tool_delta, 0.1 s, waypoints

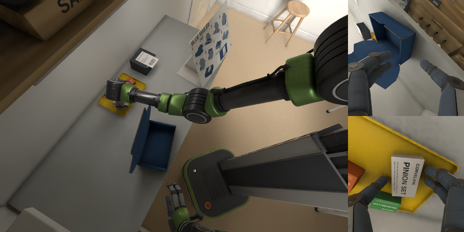R -216 795 411, -13 99 -1, 4 0 -100, 67, tips 0 -43 146, 12 41 146, -12 41 147. L 47 687 -43, -29 64 71, -14 71 -70, 52, tips 0 35 146, 12 -33 146, -12 -34 147. Base. Camera 1617, 8 92 38, 100 -9 0

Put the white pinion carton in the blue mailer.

R500500500500500500490t500504500i500496500m500496500 L501499501500499500499t500501500i500500500m500499500
